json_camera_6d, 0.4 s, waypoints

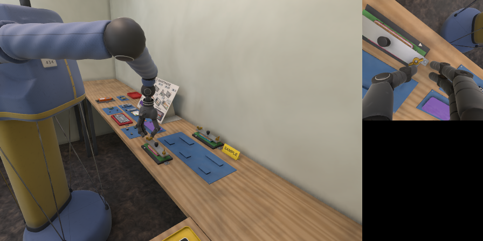R -190 79 1155, -6 91 40, -92 -21 34, 28, tips 0 -24 176, 15 27 178, -15 27 178. Base. Camera 1422, 5 -91 -41
{"arm": {"position": [-0.190, 0.079, 1.155], "rotation": [-0.393, 0.345, -0.853, -0.918, -0.210, 0.338], "gripper": 0.028, "thumb": [0.000, -0.024, 0.176], "index": [0.015, 0.027, 0.178], "middle": [-0.015, 0.027, 0.178]}, "base": [0.000, 0.000, 0.000]}

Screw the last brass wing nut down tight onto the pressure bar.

{"arm": {"position": [-0.198, 0.092, 1.125], "rotation": [-0.346, 0.357, -0.868, -0.936, -0.194, 0.294], "gripper": 0.034, "thumb": [0.000, -0.030, 0.177], "index": [0.015, 0.027, 0.178], "middle": [-0.015, 0.027, 0.178]}, "base": [0.000, 0.000, 0.000]}
